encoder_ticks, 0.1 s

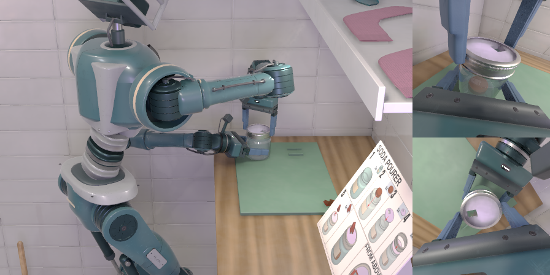R joints 95 20 -106 85 -84 76 -142, 493 -61 113, 0 1 -100, -44 90 1, 88. L joints 14 5 -56 95 133 48 63, 496 -62 48, 94 -25 -25, -26 -97 -1, 84. Torso joints 396. Base. Camera -696 -1532 961, 50 75 -42, 83 -56 -1
3124,2276,847,3016,1094,2913,430,88,2205,2101,1411,3130,3558,2595,2766,84,396,0,0,2048

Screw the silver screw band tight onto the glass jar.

3123,2275,845,3014,1092,2909,464,74,2205,2101,1411,3131,3560,2597,2765,74,396,0,0,2048
